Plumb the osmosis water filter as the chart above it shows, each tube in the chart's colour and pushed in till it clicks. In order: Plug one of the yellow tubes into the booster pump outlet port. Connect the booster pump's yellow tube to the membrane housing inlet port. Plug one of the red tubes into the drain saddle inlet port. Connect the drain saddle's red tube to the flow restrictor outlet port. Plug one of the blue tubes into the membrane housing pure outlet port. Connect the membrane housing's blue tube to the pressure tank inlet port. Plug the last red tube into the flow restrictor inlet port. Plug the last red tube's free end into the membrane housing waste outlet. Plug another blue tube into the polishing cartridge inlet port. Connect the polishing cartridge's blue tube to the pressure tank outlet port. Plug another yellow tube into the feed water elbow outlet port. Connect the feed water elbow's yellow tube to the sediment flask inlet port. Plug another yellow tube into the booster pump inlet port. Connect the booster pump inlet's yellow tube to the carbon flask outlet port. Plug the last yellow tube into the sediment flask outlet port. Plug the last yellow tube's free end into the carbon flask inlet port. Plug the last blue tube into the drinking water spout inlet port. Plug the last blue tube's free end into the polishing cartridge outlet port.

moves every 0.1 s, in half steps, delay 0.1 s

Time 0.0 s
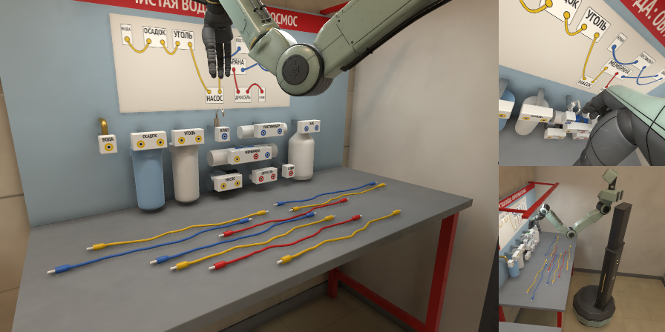C514 R478484480500600500496500600115t519487648i527625649m505626650r484626645e532488416

hold
Rm500498500
Ri497500500m500477498r500488501
Ri495500500m501448482r500451492
Ri493500499m502436455r502430465
Rm502454450r503441438
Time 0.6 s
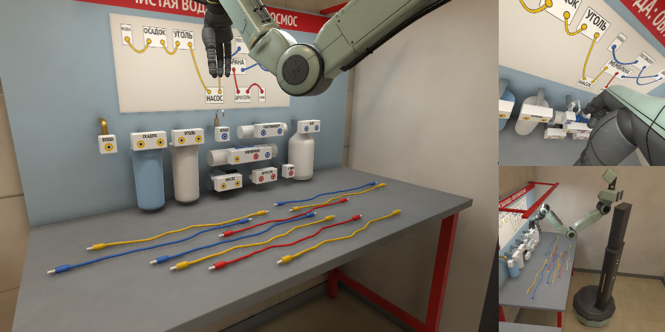C514 R478484480500600500496500600091t519487648i522623649m506572630r483575635e532488416

Rm502481465r504473445
hold
Rm500498492r500500491
Ri500501500m500499494
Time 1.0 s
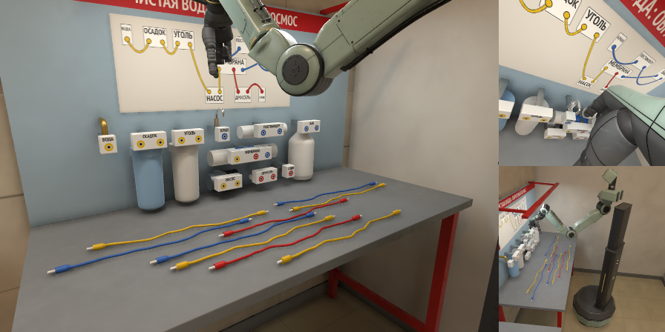C514 R478484480500600500496500600081t520487647i520621650m508553595r487548581e532488416

R514508511498500499500t500503501i500497500m500500496
R534522529497498498500t500507501i500494500
R560540548493498496500t500510501i500491500
R581554562491498496500t500511500i500490500
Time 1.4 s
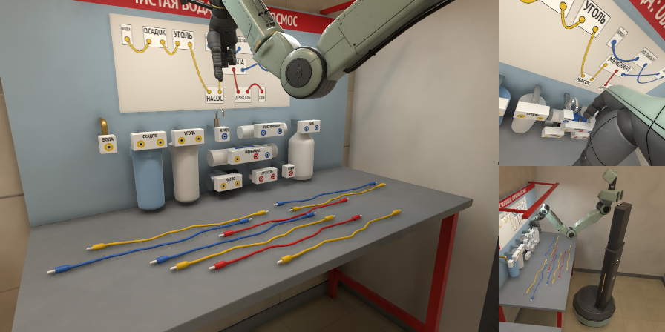C514 R483487484501600498495502600073t520492649i520615650m508553590r487548580e535490417

R594560565491498496500t500510500i500490500
R601562561491496496500t500510500i500490498
R604562553489496498500t500510500i500490492
R607562548490498501500t500510495i501490486
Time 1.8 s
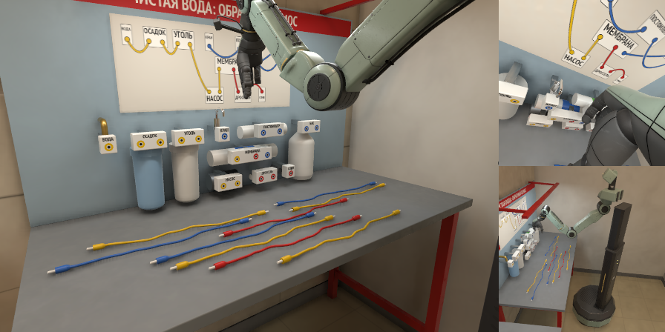C514 R504501497505599490493510599053t520505649i520602649m508553590r487548580e548496424

R610560543490500501500t501511488i502491483
R615562536490498501500t501510484i502491488
R616560527492498502500t501507487i501491495
R617558521492500505500t501507491i501490499
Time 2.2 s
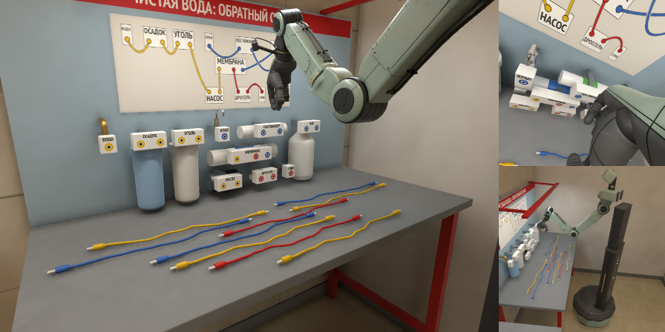C514 R529514506504598482491518598032t521520635i522588630m508553590r487548580e565504427

R619558515491500506500t501508495i501493500
R622558507491498506500t501510498i501495500
R621558500493500507500i500496500
R620556492493500510500t500503500i500497500
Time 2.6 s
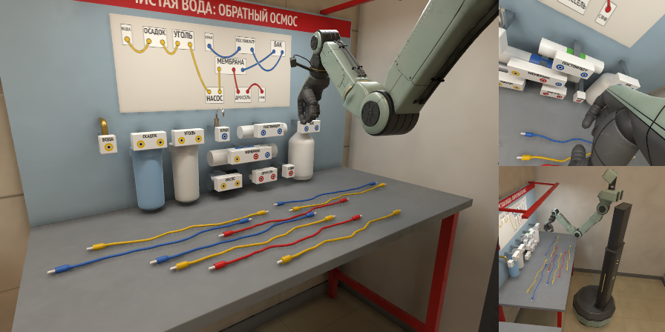C514 R559529508498597475489525596016t522531629i523579630m508553590r487548580e586513423

R621554483495500511500t500501500
R622554474495502511500t500502500
R620552465497504512500t500504500
R618550457499504516500t500502499i500497499m500500499
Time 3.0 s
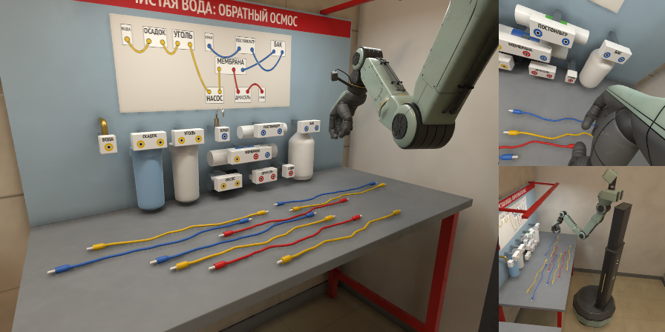C514 R582539503490595472488527596013t522533629i523577630m508553590r487548580e597517417

R615550448501504517500t500505498i501494498m500500496r500500497
R613546440504506517500t500500499i500499500m500499500r499500500
R606540432507508519500t500500501i500503501m500500501r500500501
R595536430510510518500t500499501
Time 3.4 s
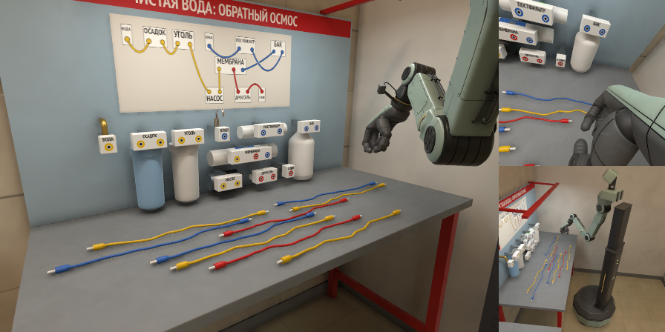C514 R610551489473593476489522597009t522536628i524575630m508552589r486548579e609524398

R585532427512510518500
R576526423514512519500
R569522423515514517500
R555516433516514513500
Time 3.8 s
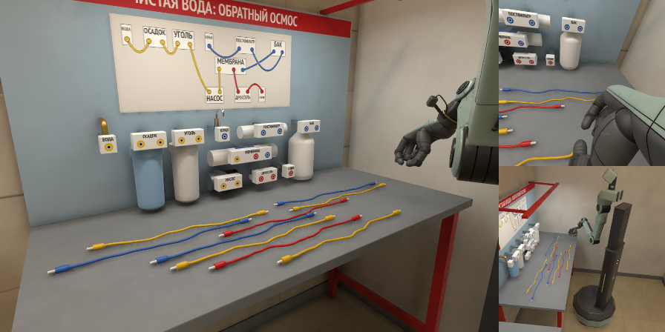C514 R625556475459591488494511599010t522536629i524577631m508552589r487548580e609527385

R539510447513512509500
R522506469508506505500
R507502490
hold
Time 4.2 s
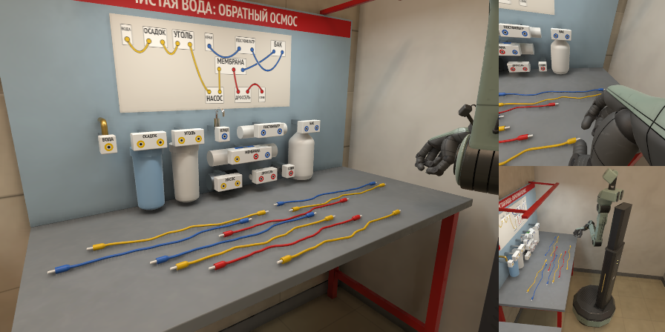C514 R632558466453588500501501600010t522536629i524577631m508552589r487548580e605529375

hold
hold
B507500494
B519500484
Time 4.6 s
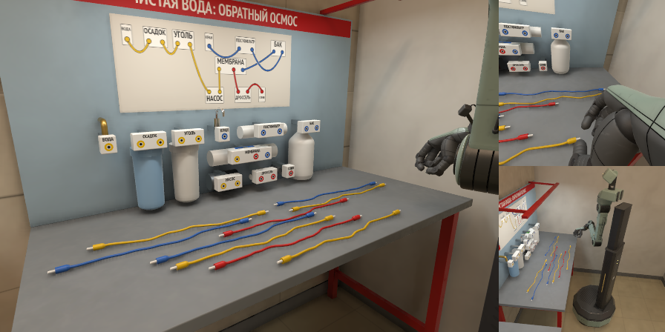C514 R632558466453588499501501600010t522536629i524577631m508552589r487548580e605529375

B530499475
R504506509 B534499471
R503504506 B528499477
B515500489
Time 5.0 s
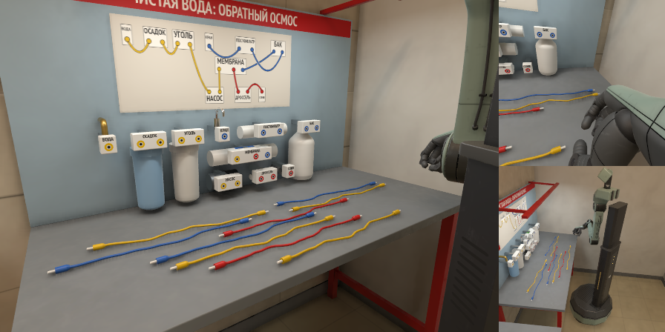C514 R641558477453588502509502600010t522536629i524578631m508552589r487548580e607529386

B504500501
B500500510
B500500517
B502500525
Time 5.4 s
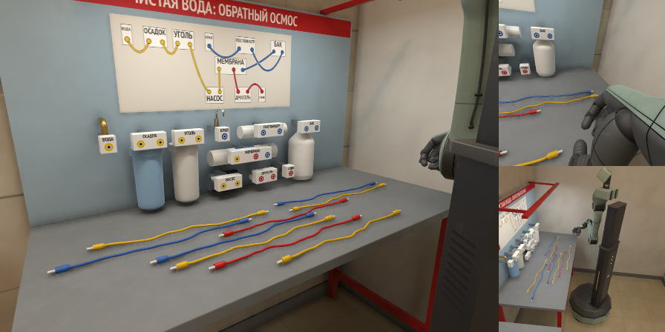C514 R640557478453588503508501600010t522536629i524578631m508552589r487548580e607529390

R499504506 B504500532
B505500538
R497498498 B505500543
B505500549
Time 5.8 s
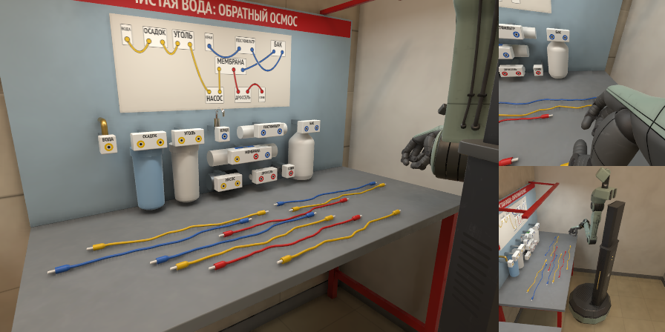C514 R628558484453588497497502600010t522536629i524578631m508552589r487548580e605529392

B505500554
B506500559
B507500562
B507500564
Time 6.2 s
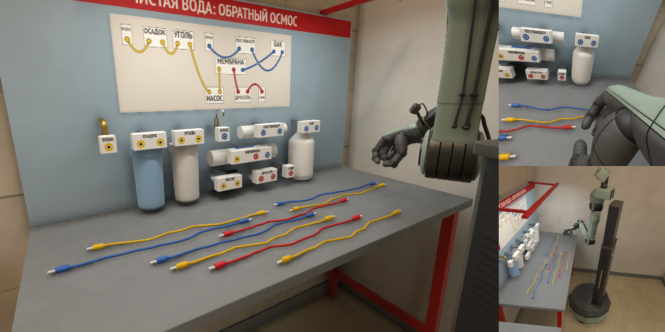C514 R603558490455588488478502598010t522536629i524578631m508552589r487548580e598529396

B507500565
B508500566
B508500566
B507500566
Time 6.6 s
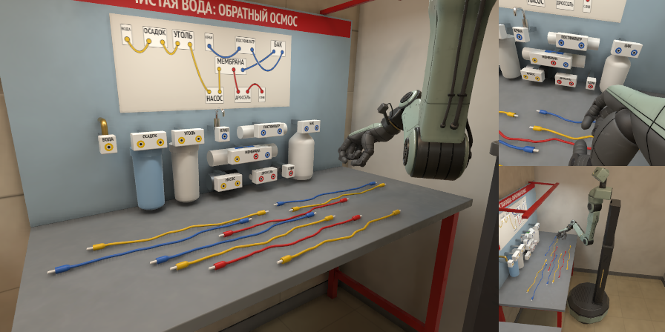C514 R581558491458588481461502592010t522536629i524578631m508552589r487548580e593529398

B507500564
B507500561
B506500558
B506500554
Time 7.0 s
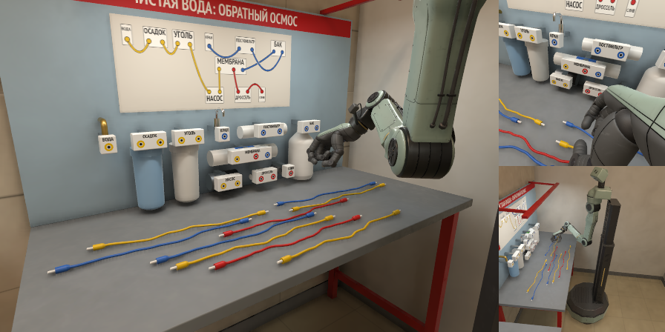C514 R554558488463589472442502581010t522536629i524578631m508552589r487548580e585529399

B506500548
B505500543
B504500537
B503500530
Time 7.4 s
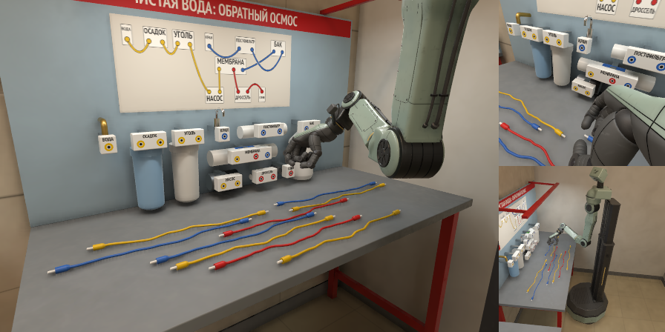C514 R539558483467589467432502574010t522536629i524578631m508552589r487548580e582529399

B502500522
R502500502 B502500515
B501500508
hold
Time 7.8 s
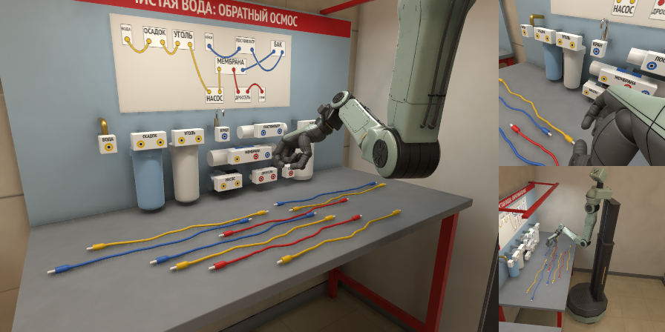C514 R532558480469589465428502569010t522536629i524578631m508552589r487548580e579529398

hold
hold
R500504500 B500500500
R500518500e500518500
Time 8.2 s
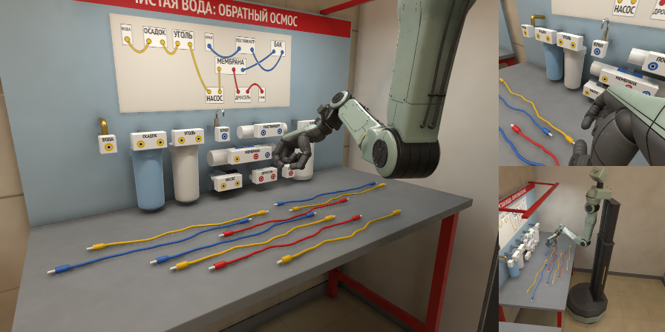C514 R532558480469588465428501569010t522536629i524578631m508552589r487548580e579529398

R500534500e500536500
R500544500e500544500
R500542500e500542500
R500534500e500538500
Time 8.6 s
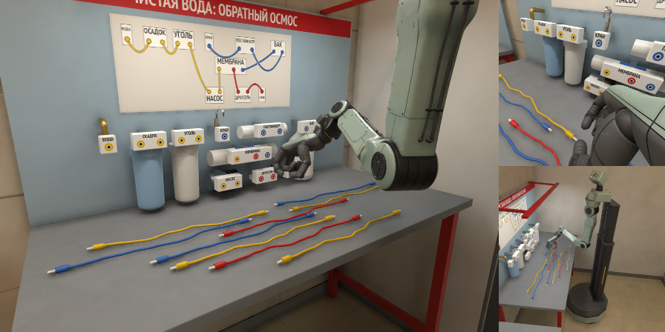C514 R532566480469588465428502569010t522536629i524578631m508552589r487548580e579535398

R500518500e500522502
hold
hold
hold
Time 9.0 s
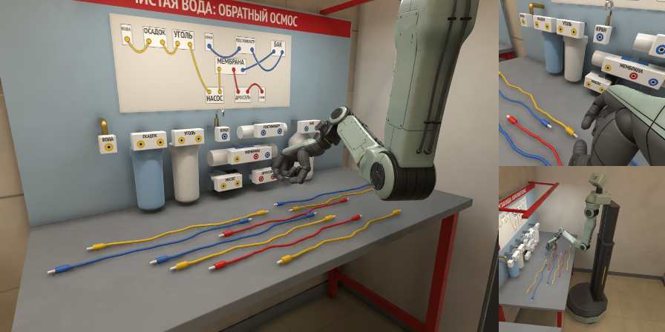C514 R532569480469588465428502569010t522536629i524578631m508552589r487548580e579540398

hold
E496500
E478500
E447500
E413500
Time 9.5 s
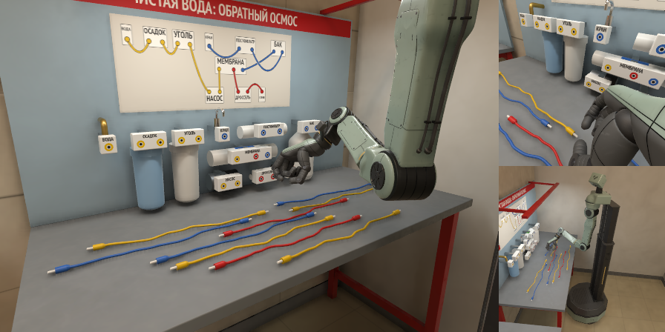C514 R532570480469588465428502569010t522536629i524578631m508552589r487548580e579540398

E386500
E372500
E373500
E389500
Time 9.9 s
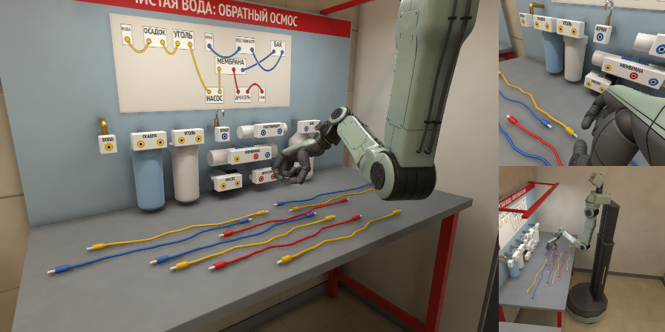C514 R532570480469588465428502569010t522536629i524578631m508552589r487548580e579540398

E419500
hold
hold
hold
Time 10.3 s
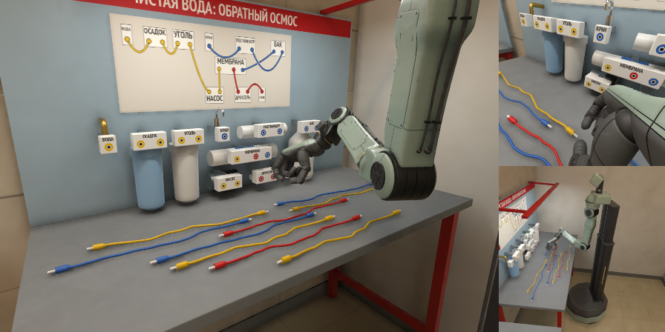C514 R532570480469588465428502569010t522536629i524578631m508552589r487548580e579540398

hold
hold
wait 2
R517508519498508499500
R537518541496516495500
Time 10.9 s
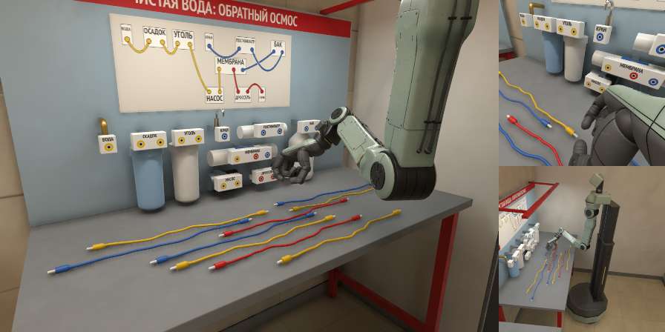C514 R532570480469588465428502570010t522536629i524578631m508552589r487548580e579540398

R559528559494522494500
R571538566492526493500
R565550556494524494500
R550556541496518495500
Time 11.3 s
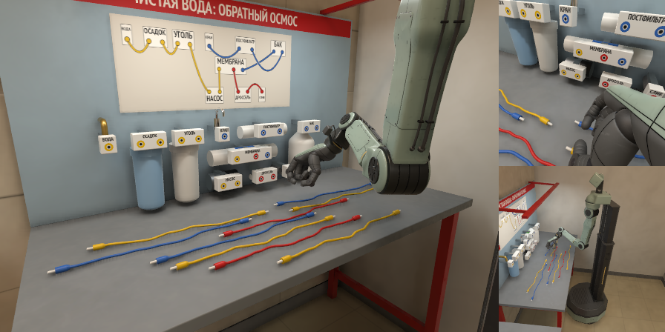C514 R545577493466588466442508581010t522536629i524578631m508552589r487548580e580539405

R528556520
R511550506499504497500
R503530499
hold
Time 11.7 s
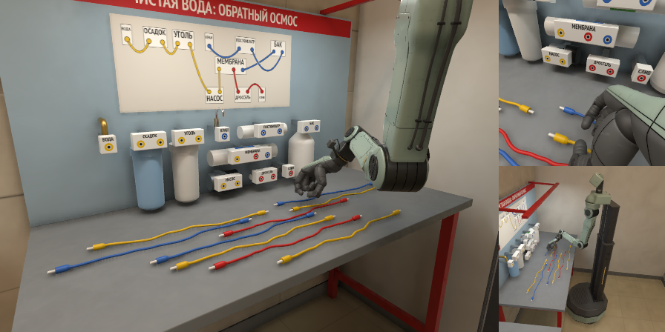C514 R551588497465587466447511584010t522536629i524578631m508552589r487548580e582539408

hold
hold
R481512489503500499500
R463526480
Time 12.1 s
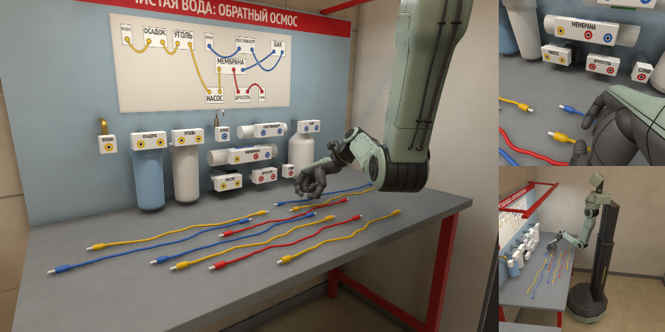C514 R550589497465588467447511584010t522536629i524578631m508552589r487548580e582539407

R462532477501498498500
R471534482t500502500i500498500
R482534488t500505500i500495500
R492530493502500501500
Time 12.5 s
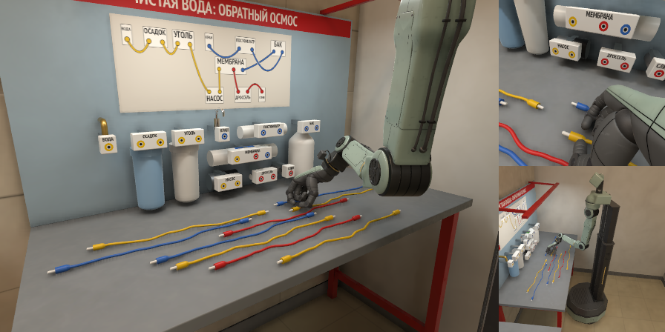C514 R543596493467588467446511584009t522537629i524577631m508552589r487548580e580540403

R496518498i500495500
Ri500496501
R500508496t500496500
Rt500499499i500499500
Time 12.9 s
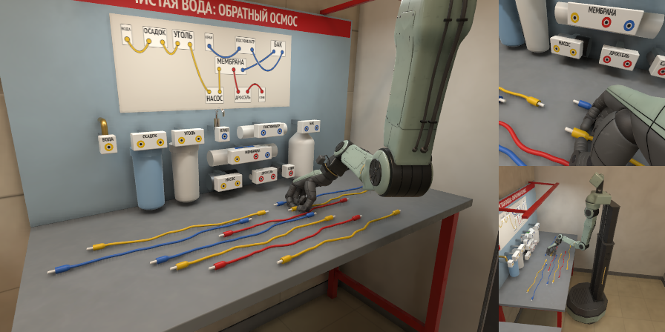C514 R542598493466589469446509584002t522540629i524571630m508552589r487548580e580540402

Rt501505497i501496498m500500497r500500497
Rt501511495i501492496m500500496r500500496
R500504496497500501500t501511495i501491496
R499488497491502509500t501511495i502490496m500500496r500500496
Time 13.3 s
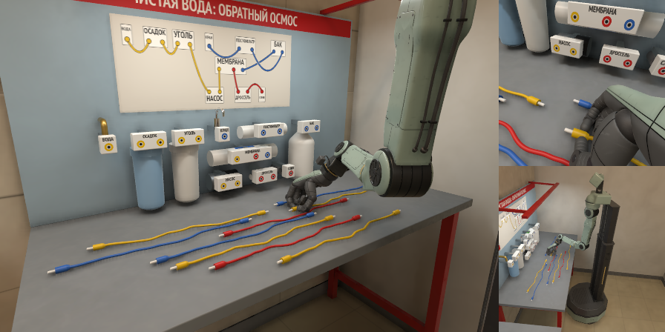C514 R542599493466588468446509584001t522541627i525569628m508553586r487548576e580540402

R496468500484504516500t501511496m500500496
R482454508478510515500t501510497m500500496r500500497
R466454516473516508500t501508497i501492496m500500496r500501497
R448472524476526494500t501507497i500493497m500500496r500501497
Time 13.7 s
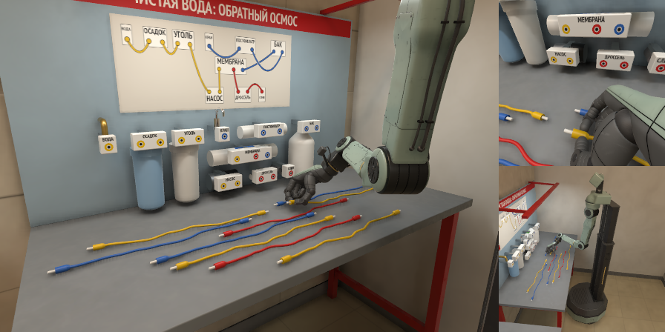C514 R539591493456580460450516585000t522541628i525569629m508553581r487548573e580539405

R435492528479536480500t502509496i501491496r500501497
R433498523480542478500t502510496i502490495m500501497r500501497
R440498515482546483500t502511495i502489494
R448496508482548488500t502512495i502488494m500501498r500501498
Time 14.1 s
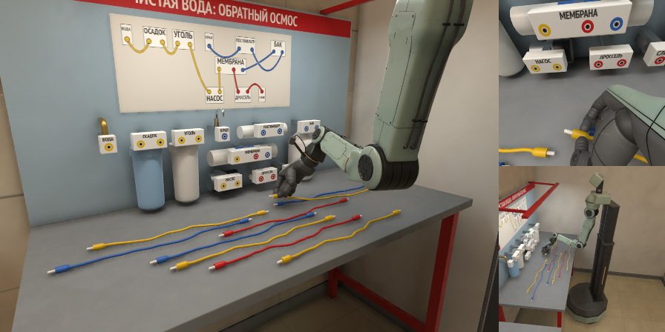C514 R525589498454579459479535591000t522541628i525568630m508553577r487550569e577538410

R451496505481550489500r500502499
R454496505481552492500
R460496503482554495500
R464496503484556496500
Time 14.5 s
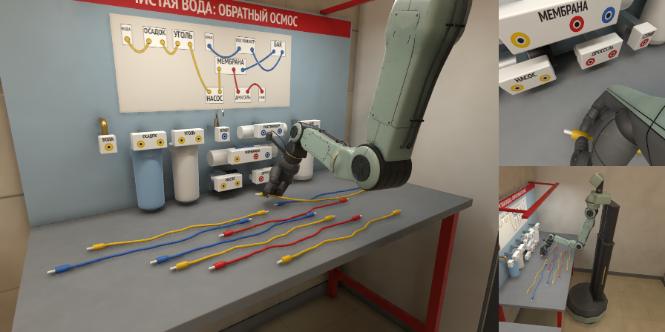C514 R513588500444577469522550584001t522541628i524568630m508554576r487552568e572538410

R469494503489558496500
R471494503490558497500
R475494504491558500500
R474494513493556501500
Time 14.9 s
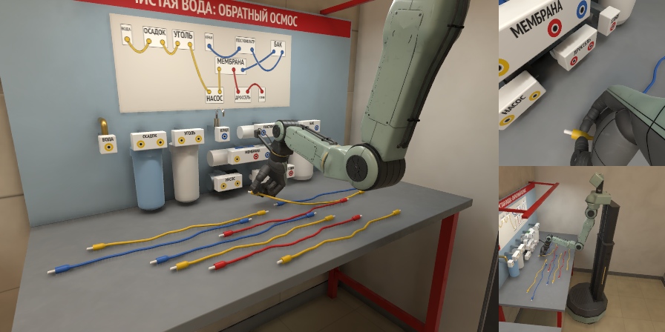C514 R507587501437576486552555565001t522541628i524568630m508554576r487552568e570538410

R467494532496548500500
R458494548498536499500
R460496553500520500500
R467496548500508500500t502511495i502489494
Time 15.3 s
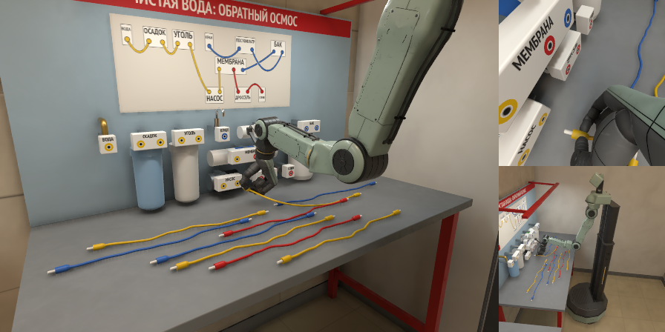C514 R498586512435576506570556543001t522541628i524568630m508554576r487552568e561534419

R482496529t502512495i502488493
hold
Rt502511496i502489494
Rt502507497i502493496r499500499
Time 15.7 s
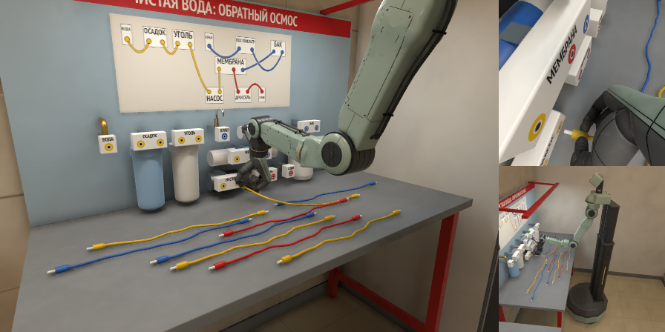C514 R496585515435576507571556543001t522541628i524568630m508554576r487552568e559533422

Rt501505498i501494497
R501500503
R501498507
R499496511t502506498
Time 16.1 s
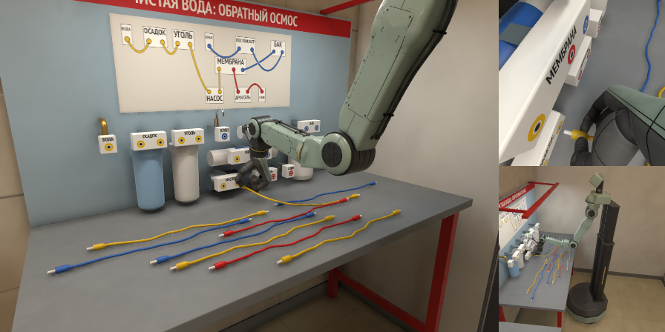C514 R496585516435576507571556543001t522541629i525568630m508554576r486552567e559533423

R496498511
R494500511
R493500508
hold
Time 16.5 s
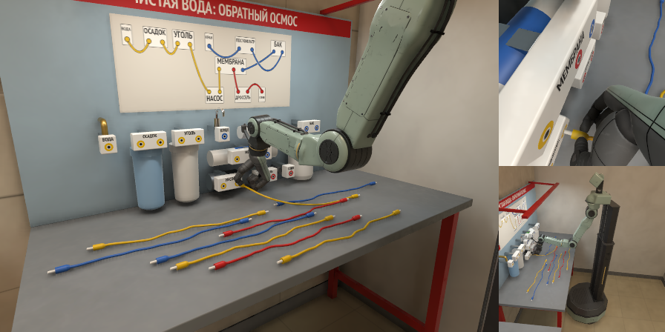C514 R495585518435576507571556543001t522541629i525568630m508554576r486552567e558532425

hold
hold
hold
Rt501507497i501493496r500500501
R497500501t502511495i502489494m500500501
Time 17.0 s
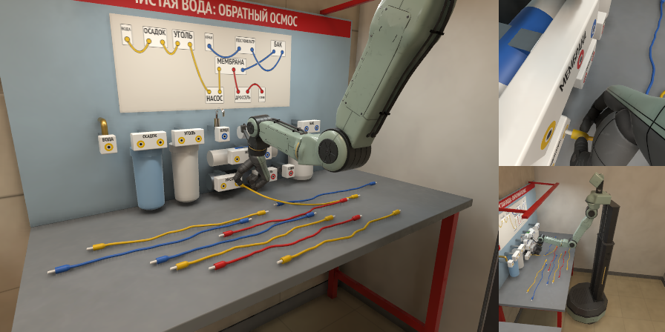C514 R495585518435576507571556543001t522541629i525568630m508554576r486552567e557531425

R496500503t502512494i502488493
R495498504t502513495
R493498508t503515494i503485492
R490498510t504517492i504483490m500500499
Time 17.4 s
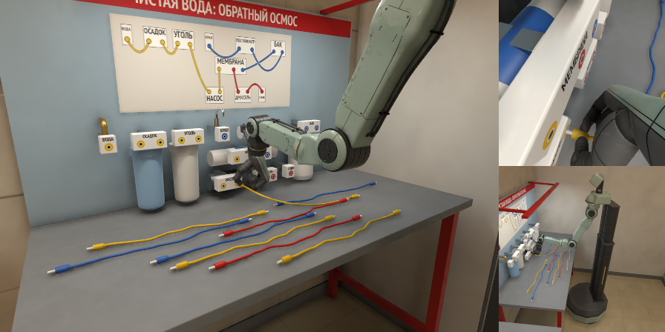C514 R494585519435576507571556543000t522542628i524568630m508554577r486552568e557531425

R489496512t504520490i504481488
R490496515t505522488i505478485
R492498511t505524486i506476483
Rt506525485i506475482
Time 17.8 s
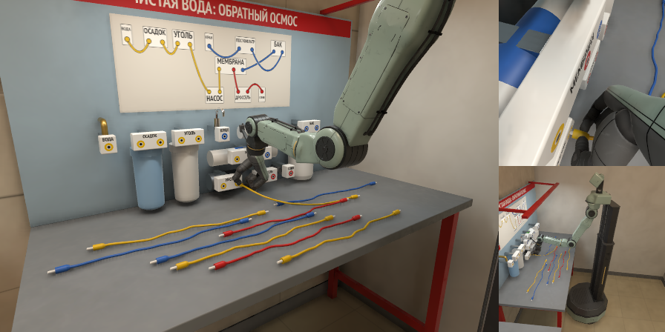C514 R493585520435576507571556542000t521542628i524569630m508554576r486552568e556530427

hold
Rt505525486
R493498508t504519490i504480487
R496498503t501507497i501493496
R501500498t500499500i500499500
Ri500501500
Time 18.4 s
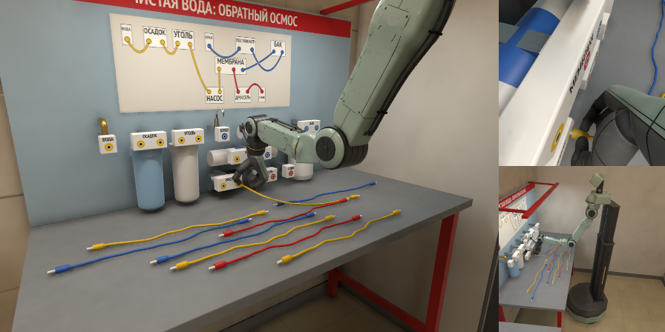C514 R493585520435576507571556542000t522542628i525569630m508554576r486552568e556530427

R501500498t500499500i500501500
R503500495t500499500
R505502491t500497499i499502499
R503506486t500496499i499504499
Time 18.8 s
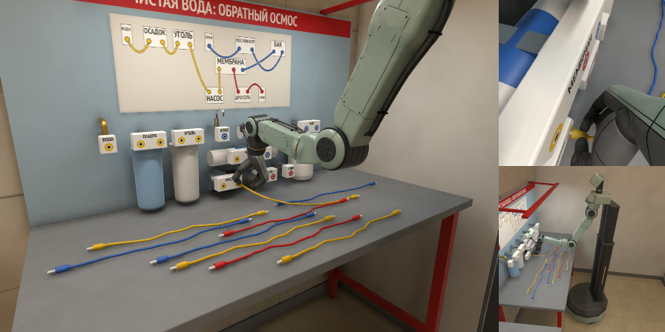C514 R494585520435576507571556543003t521540629i524571631m508554576r486552568e556531426

R500508484t500497500
Rt500500501m500499502r500499502
R499502497t501501501m500499507r500498506
Rm500498509r500499506
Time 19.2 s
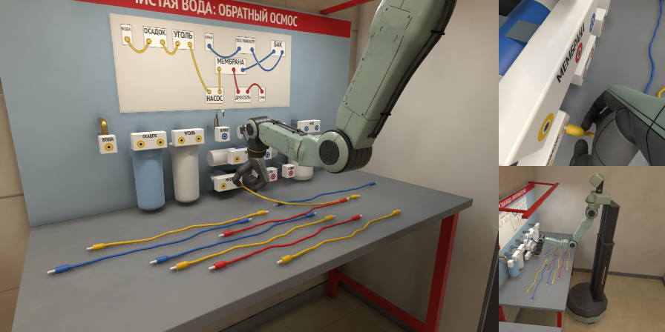C514 R494586517435576507571556543008t521537629i524575630m508553577r486551569e557532424

Rm500499509r501499507
R503500499m500500507r501499506
Rm500500503r501498505
Rm500501502r500499503
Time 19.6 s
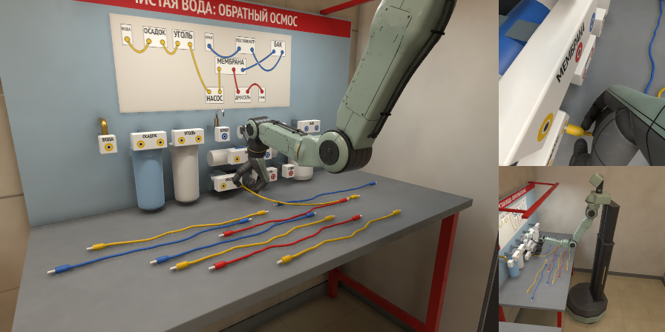C514 R494586517435576507571556543006t522538629i524575630m508552587r487550577e557532424

Rt500501500i500499501m500501502
Rt500504500i500496501
Ri500495500
Rt500504500i501494500
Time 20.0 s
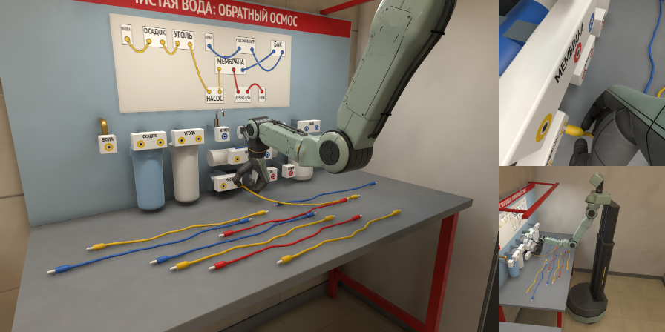C514 R494586517435576507571556543004t522540629i524573631m508553590r487549580e558532424

Rt500503500i501495500
Rt500503500i500500499
Rt500499500i500501499
Rt501508495i502489494m500500498r500500499
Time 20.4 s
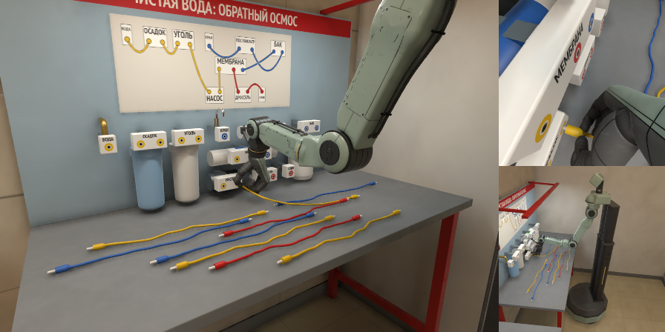C514 R494586517435576507571556543000t522543629i524570631m508553590r487549580e558532424

Rt503518489i504480489m500499496r500500496
Rt504525484i506475483
Ri505477484m500500496r500500496
R497498501i505477485m500500496r500500497
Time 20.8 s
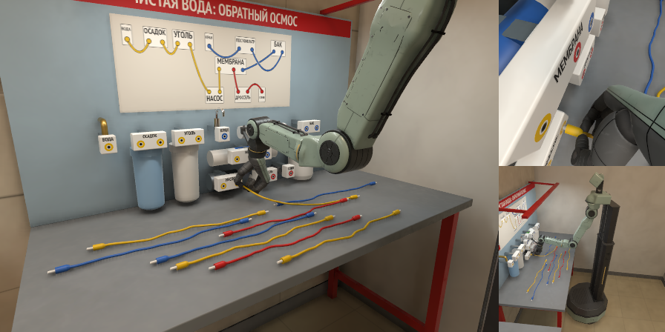C514 R494586517435576507571556543000t523545627i525566629m508552587r487549576e558532424

R495498502m500500496r500500497
R492498507m500500496r500501497
R488496514m500500496r500501497
R484494521
